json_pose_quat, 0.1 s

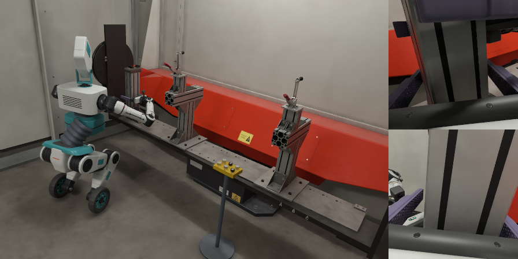R 554 -34 225, 17 99 1, 99 -17 0, 128. L 577 -105 133, 71 -70 3, -70 -71 0, 128. Base. Camera -1538 -1502 1043, 85 33 -41, 39 -92 7
{"right": {"position": [0.554, -0.034, 0.225], "rotation": [0.458, -0.536, -0.454, -0.544], "gripper": 0.128}, "left": {"position": [0.577, -0.105, 0.133], "rotation": [0.272, 0.645, -0.266, 0.663], "gripper": 0.128}, "base": [0.000, 0.000, 0.000]}

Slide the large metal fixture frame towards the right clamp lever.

{"right": {"position": [0.528, -0.025, 0.232], "rotation": [0.466, -0.511, -0.477, -0.542]}, "left": {"position": [0.547, -0.128, 0.143], "rotation": [0.284, 0.624, -0.297, 0.665]}}
